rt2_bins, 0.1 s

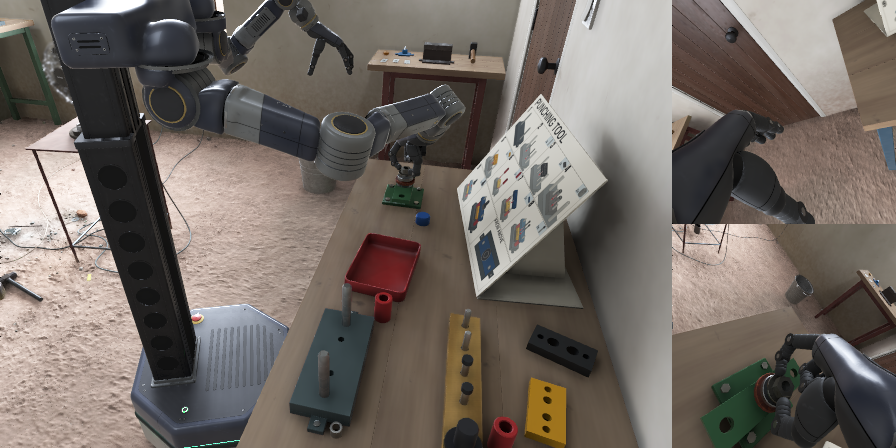R 567 -37 893, 0 -1 -100, -13 99 -1, 11, tips 13 28 107, 30 63 108, 6 45 63, -10 43 56, -22 42 51. L 425 337 1052, 0 0 -100, -100 0 0, 96, tips 15 12 123, 21 -106 124, 4 -106 125, -13 -107 122, -28 -104 102. Base. Camera 228 -1031 1425, 13 82 -55, 99 -15 0

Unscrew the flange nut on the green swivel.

0 128 127 128 128 128 95 210 129 128 128 125 129 128 128 128 130 128 127 129 128 128 129 128 128 128 128 128 128 0 128 128 128 128 128 128 128 128 128 128 128 128 128 128 128 128 128 128
